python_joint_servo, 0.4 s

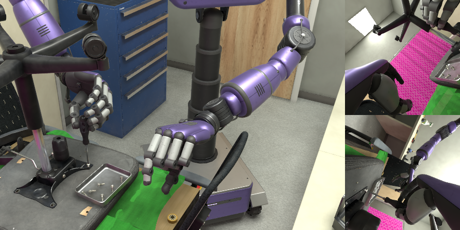R joints -2 100 -65 124 -91 -60 80, 531 -655 911, 92 -34 -20, 36 93 7, 26, tips 25 56 218, 37 107 219, 6 109 219, -21 102 213, -48 106 191. L joints 59 -15 -92 49 119 19 -68, 811 -474 846, 55 -51 -66, -27 64 -72, 45, tips 27 -33 218, 27 -132 220, 11 -76 130, -17 -70 116, -37 -68 104. Torso joints 507. Camera 1647 -705 1605, -81 26 -52, 29 96 2
right.servo_j([-0.032, 1.752, -1.133, 2.156, -1.593, -1.050, 1.389])
right.gripper.move(0.026)
right.move_thumb(0.025, 0.056, 0.218)
right.move_index(0.037, 0.107, 0.219)
right.move_middle(0.006, 0.109, 0.219)
right.move_ring(-0.021, 0.102, 0.213)
right.move_little(-0.048, 0.106, 0.191)
left.servo_j([1.024, -0.267, -1.606, 0.850, 2.076, 0.327, -1.195])
left.gripper.move(0.045)
left.move_thumb(0.027, -0.033, 0.218)
left.move_index(0.027, -0.132, 0.220)
left.move_middle(0.011, -0.076, 0.130)
left.move_ring(-0.017, -0.070, 0.116)
left.move_little(-0.037, -0.068, 0.104)
torso.move(0.507)

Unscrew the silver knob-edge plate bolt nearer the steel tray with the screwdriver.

right.servo_j([-0.074, 1.782, -1.052, 1.899, -2.145, -1.061, 1.882])
right.gripper.move(0.011)
right.move_thumb(0.030, 0.084, 0.209)
right.move_index(0.035, 0.090, 0.214)
right.move_middle(0.007, 0.099, 0.214)
left.servo_j([1.024, -0.268, -1.606, 0.848, 2.075, 0.326, -1.194])
left.move_index(0.026, -0.131, 0.220)
left.move_middle(0.011, -0.076, 0.129)
left.move_ring(-0.018, -0.071, 0.115)
